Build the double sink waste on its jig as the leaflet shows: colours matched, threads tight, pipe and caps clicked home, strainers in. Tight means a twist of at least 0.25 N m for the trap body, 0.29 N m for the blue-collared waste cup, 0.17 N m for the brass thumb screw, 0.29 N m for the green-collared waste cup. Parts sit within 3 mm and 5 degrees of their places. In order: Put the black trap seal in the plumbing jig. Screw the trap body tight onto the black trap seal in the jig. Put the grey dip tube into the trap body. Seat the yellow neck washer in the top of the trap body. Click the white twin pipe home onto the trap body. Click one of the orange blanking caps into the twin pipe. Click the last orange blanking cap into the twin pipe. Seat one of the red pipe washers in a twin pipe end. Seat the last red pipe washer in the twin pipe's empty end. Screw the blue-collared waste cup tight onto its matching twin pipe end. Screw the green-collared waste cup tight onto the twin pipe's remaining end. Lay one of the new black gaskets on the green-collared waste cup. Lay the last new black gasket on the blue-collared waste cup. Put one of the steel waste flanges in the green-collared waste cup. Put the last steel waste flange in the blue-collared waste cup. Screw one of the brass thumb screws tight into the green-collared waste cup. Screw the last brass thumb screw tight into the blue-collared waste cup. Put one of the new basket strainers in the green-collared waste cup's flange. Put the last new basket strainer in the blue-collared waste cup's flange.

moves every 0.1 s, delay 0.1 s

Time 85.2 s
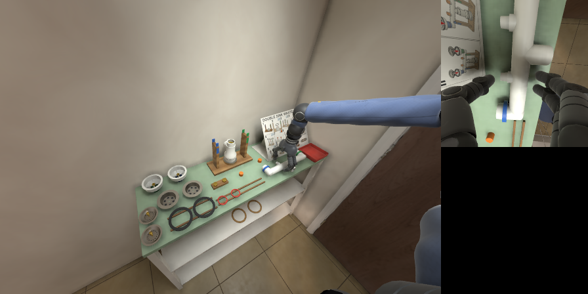C538 R596667417497600505548506413079t500448676i515550678m485550678e659538333 E492538

R499507499
hold
hold
hold
hold
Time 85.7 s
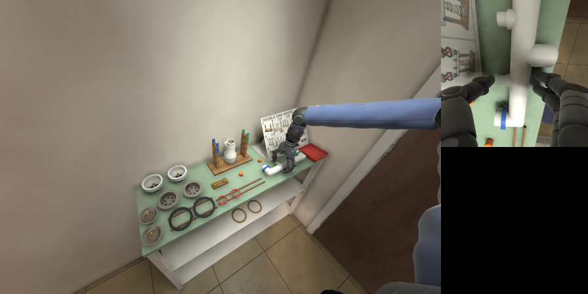C538 R596669417497600506548507412079t500448676i515550678m485550678e659539333 E492538

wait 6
R500499498500500499500t500505500i500495500m500495500
R500499498500499499500
Rt500505500i500495500m500495500
Rt500505500i500495500m500495500
Rt500505500i500495500m500495500
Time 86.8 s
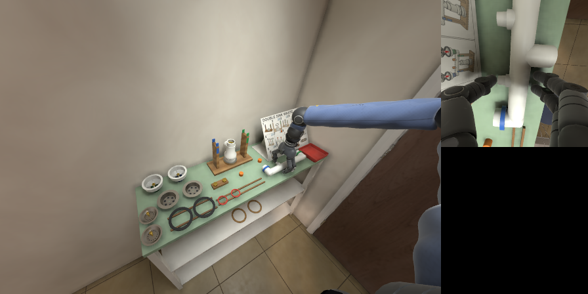C538 R596670417497600506548506413068t500454676i515545678m485545678e659539334 E492538

Rt500505500i500495500m500495500
Rt500500501i500495500m500495500
Rt500499500i500495500m500495500
Ri500495500m500495500
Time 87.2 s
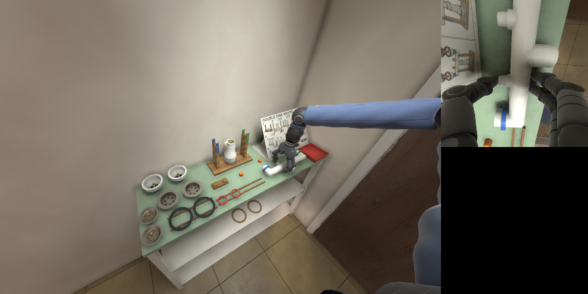C538 R596670417497600506548506413061t500456677i515540678m485540678e659539334 E492538

R499496499i500495500m500501500
R499488499t500506499i500497499m500497499
R499478499t500519497i500490498m500488498
R498471499t500529492i500482495m500479495
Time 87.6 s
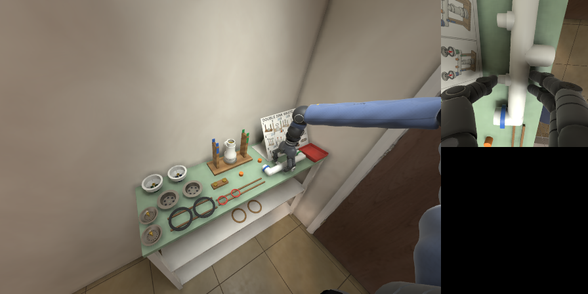C538 R596665417497600506548506413055t500459676i515537678m485537678e659537332 E492538

R494468499t500528492i500479495m500478495
R484466497504500502500t500527491i500478494m500474493e504489493
R474464496509500505500t500521493i500481495m500481495
R466461494514500508500t500511498i500487498m500488498
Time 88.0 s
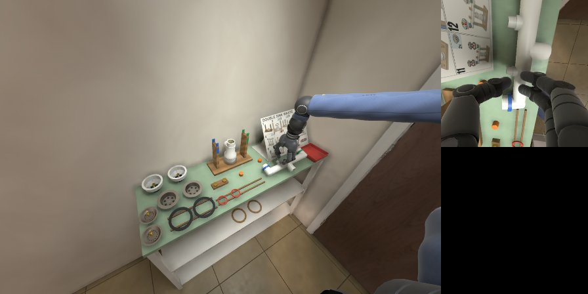C538 R590651416494599512548514413003t500488668i515515672m485513672e663533328 E492538

R461459494518500510500t500508499i500490499m500491499
R467466496517500509500t500489509i500507506m500507506
R482483498509500506500t500488509i500507506m500507506
Rt500491507i500506505m500505505
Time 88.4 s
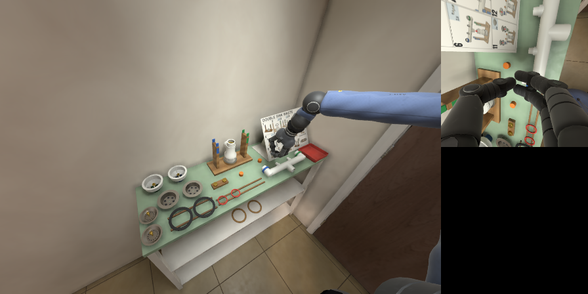C538 R577638416483593533545537419007t500484674i515514676m485514676e670534319 E492538

Rt500500502i500499502m500499502
Rt500503501i500497501m500497501
R500498498501500500500t500504500i500496500m500495500
Rt500504500i500495500m500495500
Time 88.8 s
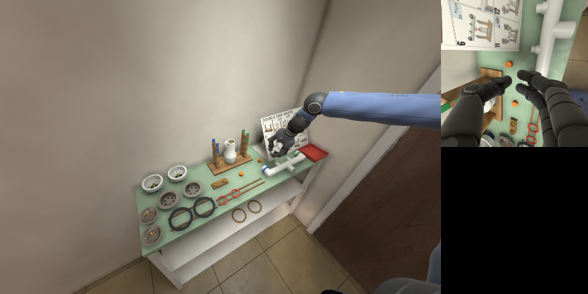C538 R577639416483593533545537419005t500485677i515513678m485512678e671535318 E492538

Rt500505500i500495500m500494500
Rt500504500i500495500m500496500
R500497499t500494500i500507500m500508500
R501493499t500484500i500517500m500518500
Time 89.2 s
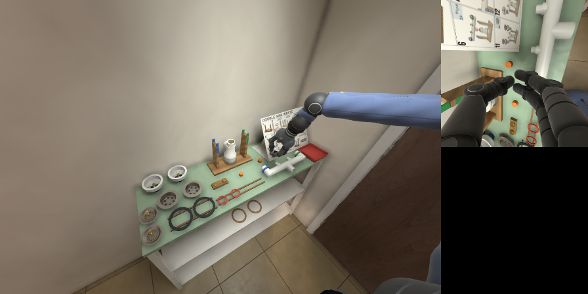C538 R577639416483593533545537419000t500488676i515509678m485508678e671535318 E492538

R504490499t500476500i500525500m500526500
R507489499t500473500i500528500m500528500
R510490499499500499500t500473500i500528500m500528500
R510492500498500499500
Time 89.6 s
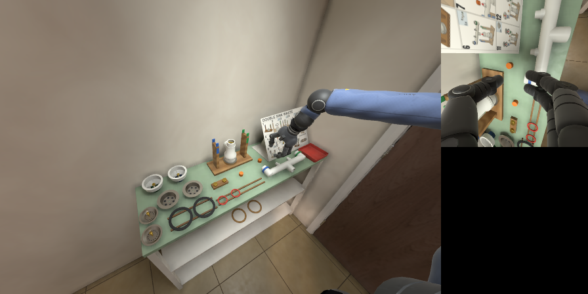C538 R581635416483593533545537419059t500458677i515540678m485539678e672534316 E492538

R510495500498500499500
R511498500497500498500
R512500500497500498500
R510502500496500498500
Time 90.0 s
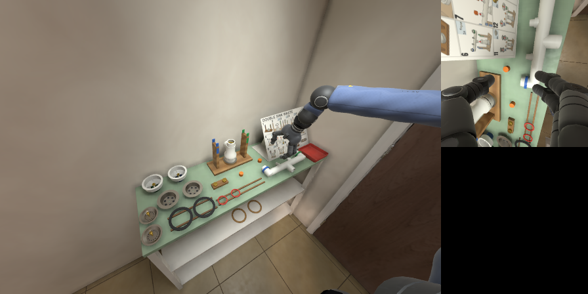C538 R586635417484594529546533417079t500448677i515550678m485550678e672534315 E492538

R510504500495500497500
R509506501495500497500
R508508500495500497500
R508510500495500497500e491498512
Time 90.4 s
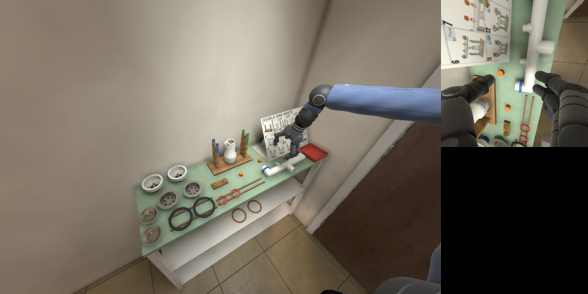C538 R590638417488597522547525415079t500448677i515550678m485550678e670533318 E492538

R507512500494500496500e489497515
R506513500494500496500e488498516
R506515500494500496500
R505516500494500496500
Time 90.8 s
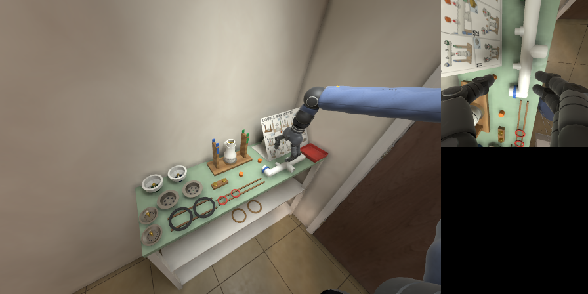C538 R594645417493599513548515414079t500448677i515550678m485550678e665532325 E492538

R504516500495501497500
R502516500496500497500
R502515499497500498500
R501512499498500499500
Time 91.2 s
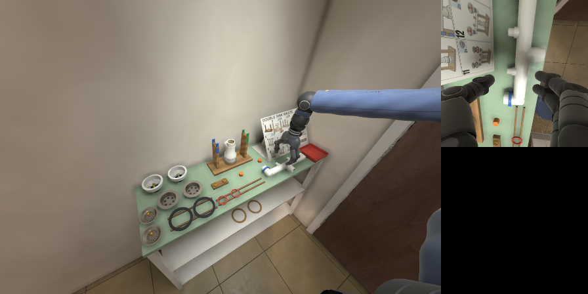C538 R596652417497600506548507413079t500448677i515550678m485550678e661534330 E492538

R500508499
hold
hold
hold
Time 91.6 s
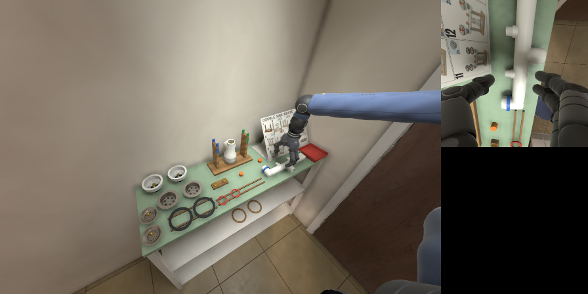C538 R596655417497600505548506413079t500448677i515550678m485550678e661534331 E492538

hold
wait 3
R498510497
R497521495e498508504
R498525495
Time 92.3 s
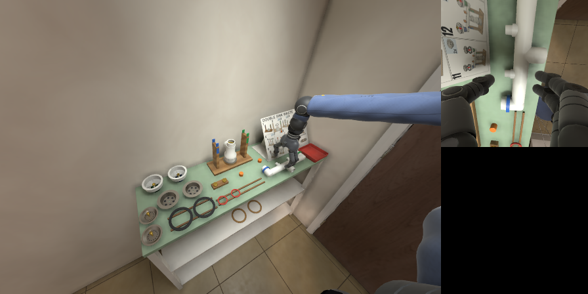C538 R595660417497600505548506413080t500448677i515550678m485550678e660536332 E492538

R498523497
R499520498
R499515499
R499507498
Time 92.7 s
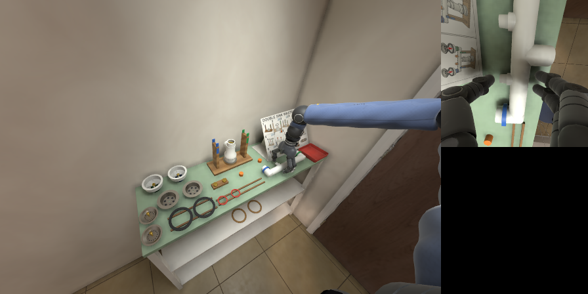C538 R595669416497600505548506413080t500448677i515550678m485550678e659540333 E492538

hold
hold
hold
hold
hold
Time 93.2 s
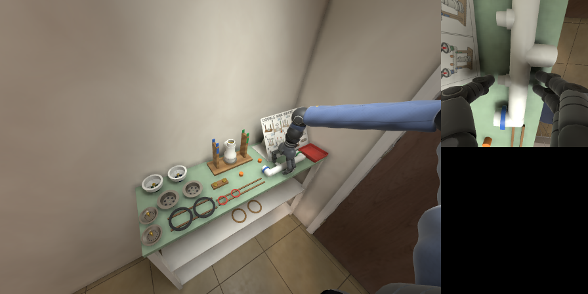C538 R595670416497600505548506413080t500448677i515550678m485550678e659540333 E492538

hold
Rt500505500i500495500m500495500
hold
Rt500505500i500495500m500495500
Rt500505500i500495500m500495500
Rt500505500i500495500m500495500
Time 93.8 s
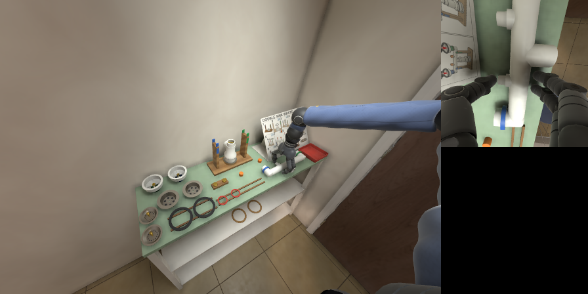C538 R595670416497600505548506413069t500453677i515545678m485545678e659540333 E492538

Rt500505500i500495500m500495500
Rt500505500i500495500m500495500
Rt500501500i500495500m500495500
Rt500499500i500495500m500499500
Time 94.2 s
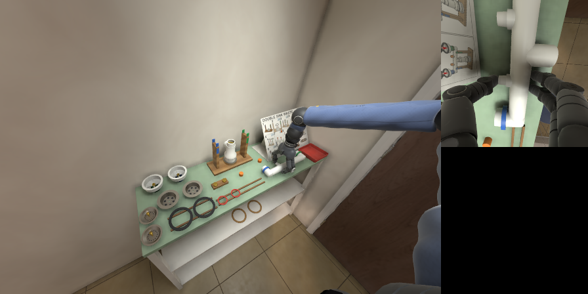C538 R595670416497600505548506413060t500458677i515540678m485540678e659540333 E492538

Rt500506499i500496499m500496499
Rt500518496i500489497m500488497
Rt500529492i500481495m500480495
Rt500531490i500478494m500477494
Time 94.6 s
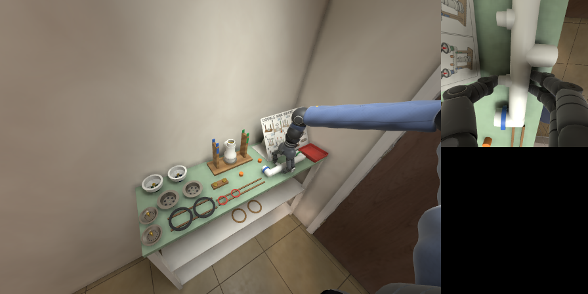C538 R595670416497600505548506413056t500460676i515538678m485538678e659540333 E492538

Rt500531490i500477494m500476494
Rt500530491
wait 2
R499489499
R499479499
R499473499
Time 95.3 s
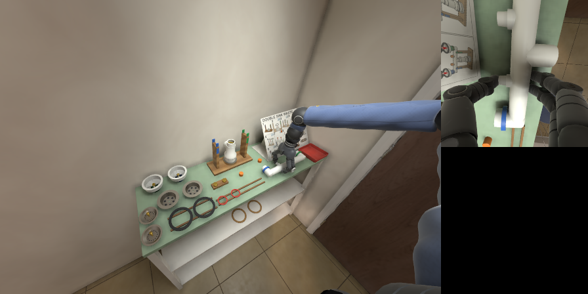C538 R595667416497600505548506413055t500460676i515538678m485538678e660539332 E492538

R496471498e501489497
R487469498503500501500e503488494
R476467498507500503500
R467463497513500507500
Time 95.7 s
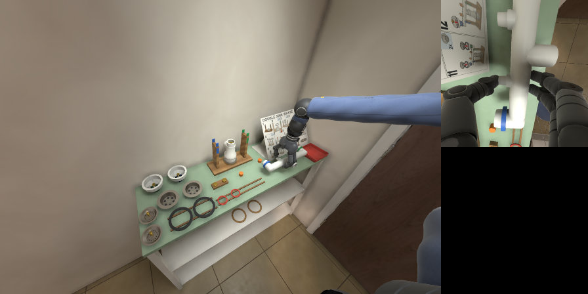C538 R592655416495599509548510413055t500460676i515538678m485538678e662534329 E492538

R462460497518500510500
R460459496523500512500
R458461497525500514500e529515461
R457464498527500515500e528518460
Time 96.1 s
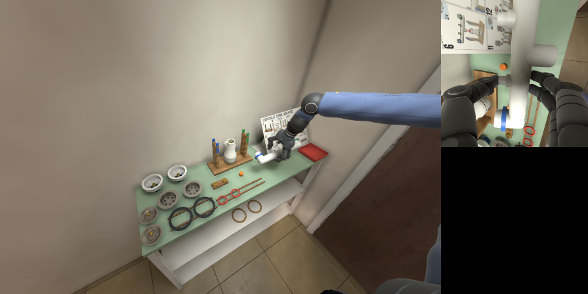C538 R575638416481591536544541420055t500460676i515538678m485538678e673537315 E492538

R456466498528500515500e524523464
R458469498527499515500e520527469
R460471499526499515500e515524476
R463475499524500514500
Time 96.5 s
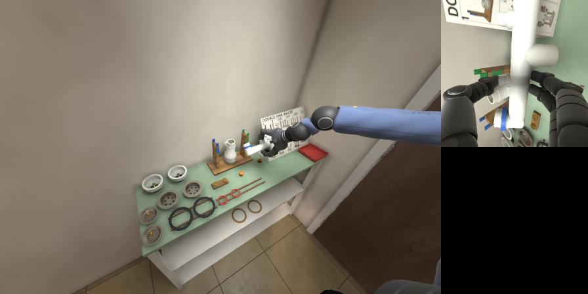C538 R556624417464565567532576443055t500460676i515538678m485538678e680545305 E492538

R466479499522500512500
R468482500520500511500
R467484501519499511500
R465486502518499510500
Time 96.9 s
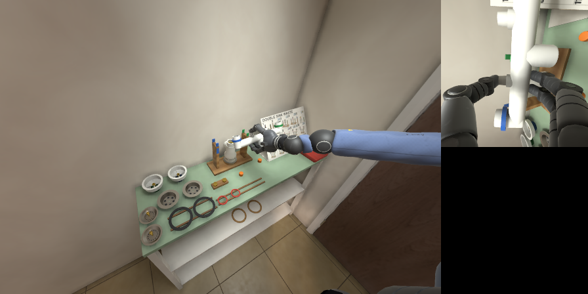C538 R541615418456537582518593468055t500460676i515538678m485538678e679554308 E492538

R463487503518500510500e480528534
R459490504517500509500e471533544
R456495506516500508500e463539548
R454501508512501506500e458536549
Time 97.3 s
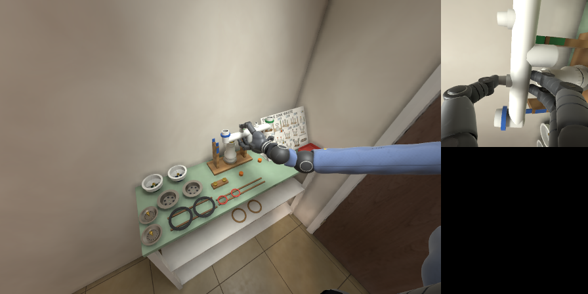C538 R524609420452511587505599490055t500460676i515538678m485538678e667565325 E492538

R455506508508501504500e458532544
R462507508e466523533
R472507506e476514522
R484504502
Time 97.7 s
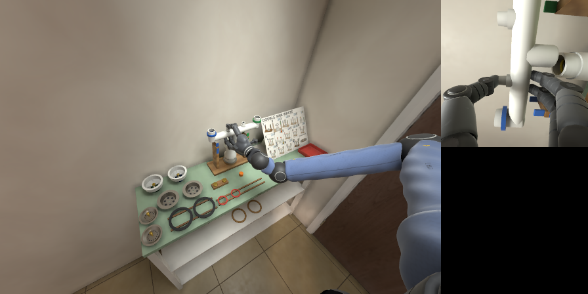C538 R508612423452501588500600499055t500460676i515538678m485538678e653575339 E492538

hold
hold
hold
hold
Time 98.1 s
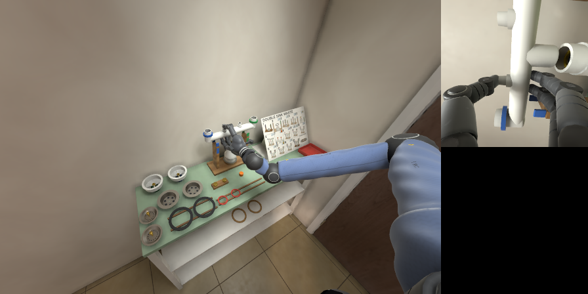C538 R505612424453500588500600500055t500460676i515538678m485538678e651576341 E492538

hold
hold
hold
R499500498
R499502498
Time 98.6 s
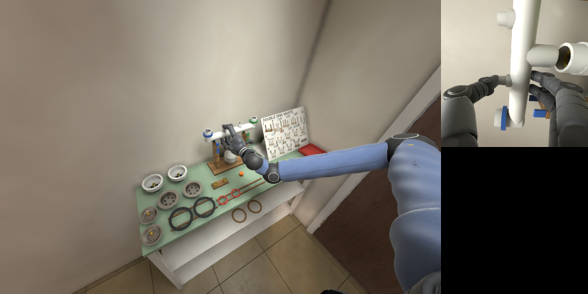C538 R505612424453500588500600500055t500460676i515538678m485538678e651576341 E492538

R498503499
R498503499
R498504498500500499500
R499504498
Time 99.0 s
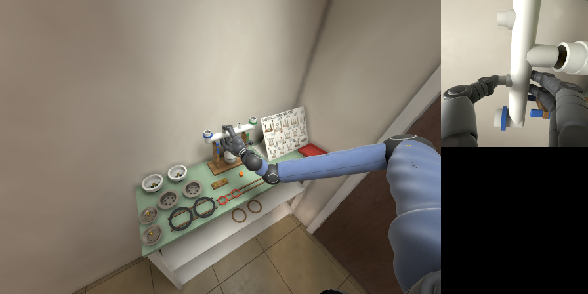C538 R505615424452501588500600499055t500460676i515538678m485538678e650577341 E492538

R499504498499500500500
R499504499
R499504499
R499504499
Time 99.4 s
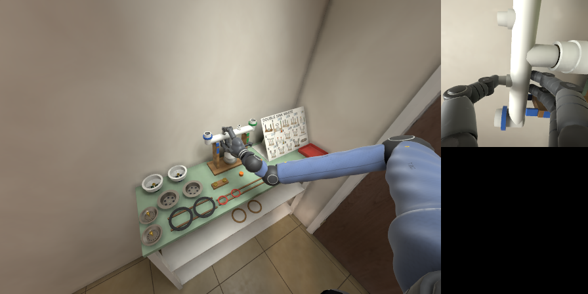C538 R505617424452502588500600498055t500460676i515538678m485538678e650578341 E492538

R499504499
R499504499
R499504498
R499504498
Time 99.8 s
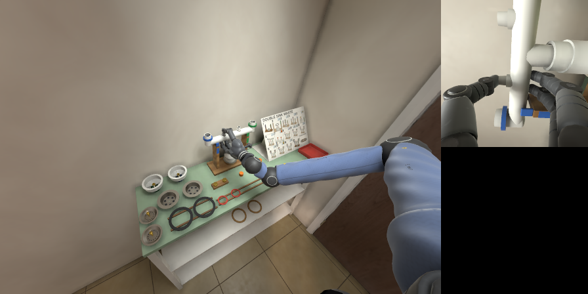C538 R505620424452502588500600498055t500460676i515538678m485538678e650580341 E492538

R499504499
R499504499e499499501
R499505499
R499507499
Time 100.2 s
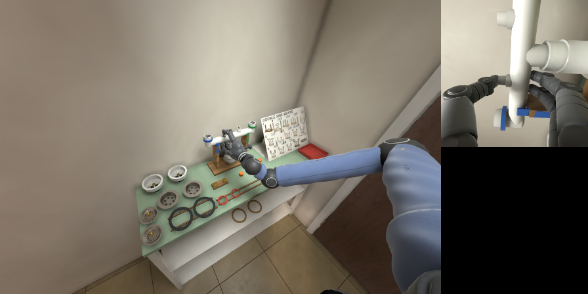C538 R505621424452501588500600499055t500459676i515537678m485537678e649580342 E492538

R499509499
R499510499i500480495m500480495
R499511499
R499512499
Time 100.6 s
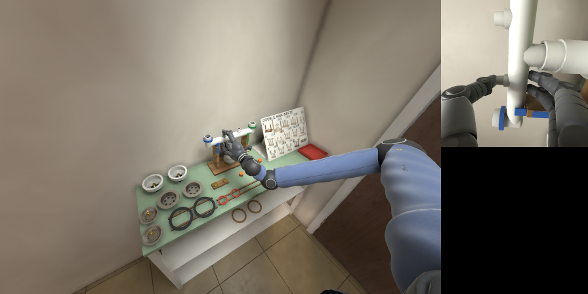C538 R505623425452500588500600500055t500455676i515533677m485533677e648582342 E492538

R499513499
R499514499
R499514499
R499498499499500499500t500540490
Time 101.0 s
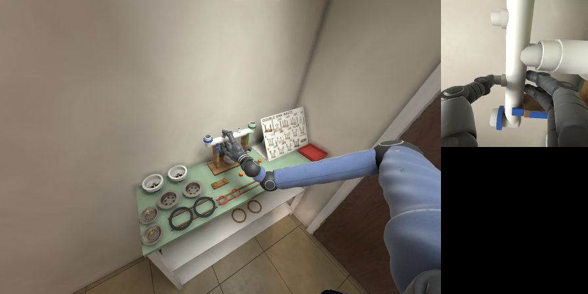C538 R505624425452499588499600501056t500451677i515529677m485529677e648584343 E492538

Rm500487496
Rt500538490i500484495m500484495
Rt500535490i500481494m500481494
hold
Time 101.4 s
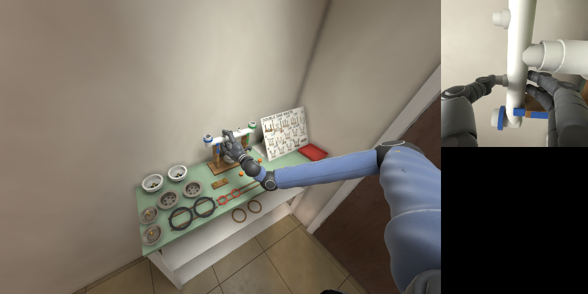C538 R505623424452499588499600500055t500454677i515532677m485532677e648583342 E492538

Rt500535491
R499499499498500497500
R498494499496501496500
R498491499
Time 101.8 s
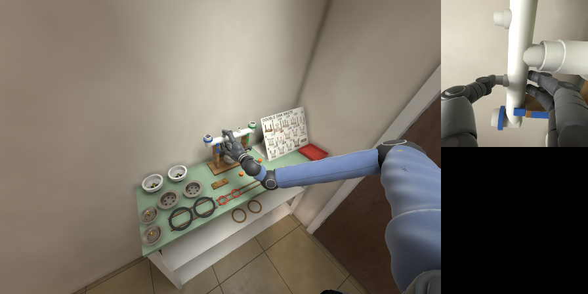C538 R505622424453502588501600498055t500457676i515535677m485535677e649581342 E492538

R498491499t500532492i500477494m500477494
R499493499
hold
R498494499
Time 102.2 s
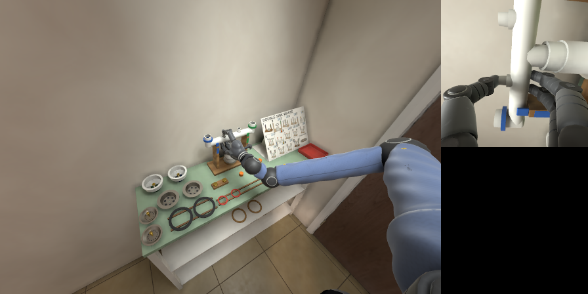C538 R505621424453504588502600497055t500461676i515539678m485539678e650580341 E492538

hold
hold
hold
R498498499t500514497i500486497m500486497
R498500499t500499500i500499500m500499500
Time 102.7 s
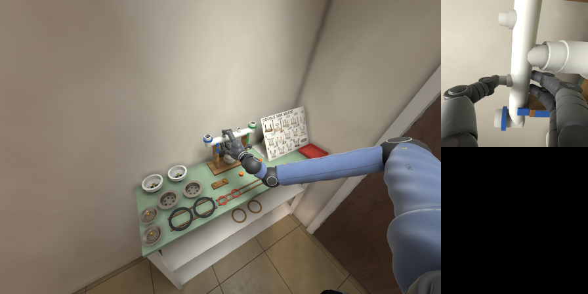C538 R505621424453504588502600496055t500461676i515539679m485539678e650580341 E492538

Rt500499500i500501500m500501500
Rt500498500i500503500m500503500
Rt500497500i500504500m500504500
R499500499t500493500i500508500m500508500
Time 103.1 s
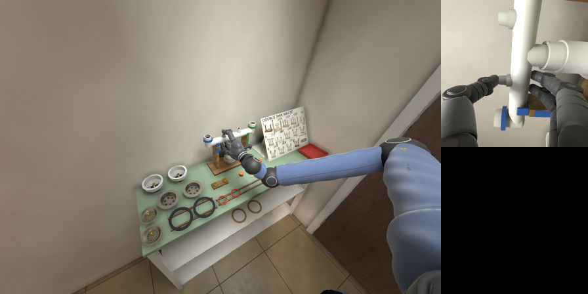C538 R505621424453504588502600497061t500458676i515542679m485541679e650580341 E492538

Rt500491500
Rt500494500
hold
hold
